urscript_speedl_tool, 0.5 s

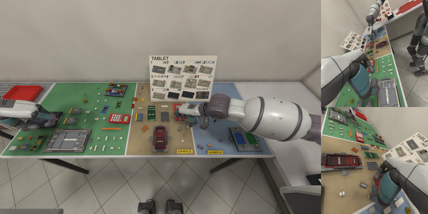R 136 612 357, 0 100 -1, -74 0 67, 9, tips 24 37 133, 26 80 136, 9 54 93. L -476 441 234, 0 100 0, -94 0 -34, 8, tips 24 -38 133, 26 -79 135, 9 -54 93. Base. Head 0 53. Camera 665, 0 80 60, 100 0 0

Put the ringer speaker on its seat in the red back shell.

speedl(in_tool([0.004, 0.011, 0.015, 0.00, 0.00, 0.02]), a=5) # right
rq_move(236) # right
set_thumb([0.000, 0.000, 0.000]) # right
set_index([0.000, 0.000, 0.000]) # right
set_middle([0.000, 0.000, 0.000]) # right
speedl(in_tool([0.000, 0.000, 0.000, 0.00, 0.00, 0.00]), a=5) # left
rq_move(237) # left
set_thumb([0.000, 0.000, 0.000]) # left
set_index([0.000, 0.000, 0.000]) # left
set_middle([0.000, 0.000, 0.000]) # left
set_base([0.000, 0.000, 0.000])
set_head([0.00, 0.00])
